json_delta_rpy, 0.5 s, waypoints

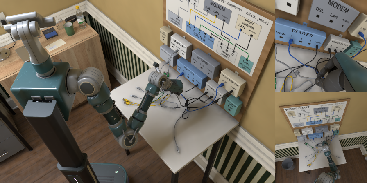R 287 -530 167, 20 6 -98, 30 -96 1, 0, tips 15 39 125, 17 52 126, 7 45 63, -10 43 56, -22 41 51. Base. Camera -626 -485 1248, 64 11 -76, 8 -99 -8

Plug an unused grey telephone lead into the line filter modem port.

{"arm": {"position": {"x": -28.4, "y": 27.7, "z": -12.0}, "rotation": {"roll": 0.5, "pitch": -0.2, "yaw": 18.9}, "thumb": {"thumb_x": 1.8, "thumb_y": 17.1, "thumb_z": -6.0}, "index": {"index_x": 3.2, "index_y": -17.2, "index_z": -6.4}, "middle": {"middle_x": 0.0, "middle_y": -1.0, "middle_z": 1.2}, "ring": {"ring_x": -0.1, "ring_y": -0.3, "ring_z": -0.1}, "little": {"little_x": 0.6, "little_y": -0.7, "little_z": 0.3}}}
